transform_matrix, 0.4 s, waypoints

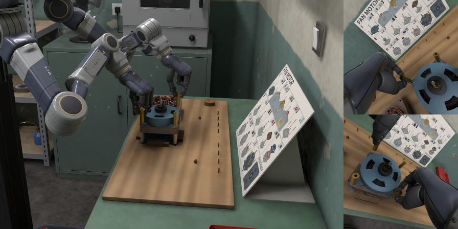R 437 -53 129, 0 0 -100, 99 -17 0, 0, tips 15 35 124, 18 57 126, 6 44 72, -10 40 64, -21 39 57. L 546 57 155, 0 0 -100, -99 17 0, 0, tips 16 -36 124, 16 -58 125, 6 -45 63, -10 -43 56, -22 -41 51. Base. Camera 658 -1272 643, -9 92 -39, 99 11 2
right matrix: 0.169 0.986 -0.002 0.437 0.986 -0.169 0.000 -0.053 0.000 -0.002 -1.000 0.129; gripper: 0.000; thumb: 0.015 0.035 0.124; index: 0.018 0.057 0.126; middle: 0.006 0.044 0.072; ring: -0.010 0.040 0.064; little: -0.021 0.039 0.057
left matrix: -0.168 -0.986 0.000 0.546 -0.986 0.168 -0.002 0.057 0.002 0.000 -1.000 0.155; gripper: 0.000; thumb: 0.016 -0.036 0.124; index: 0.016 -0.058 0.125; middle: 0.006 -0.045 0.063; ring: -0.010 -0.043 0.056; little: -0.022 -0.041 0.051
base: 0.000 0.000 0.000

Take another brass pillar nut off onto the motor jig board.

right matrix: -0.549 0.836 -0.003 0.436 0.836 0.549 -0.005 -0.053 -0.003 -0.005 -1.000 0.129; thumb: 0.017 0.050 0.118; index: 0.020 0.039 0.118; middle: 0.006 0.044 0.067; ring: -0.010 0.040 0.059; little: -0.020 0.040 0.054
left matrix: -0.175 -0.985 -0.002 0.546 -0.985 0.175 -0.002 0.057 0.002 0.001 -1.000 0.155; thumb: 0.017 -0.052 0.118; index: 0.018 -0.042 0.119; little: -0.021 -0.041 0.051
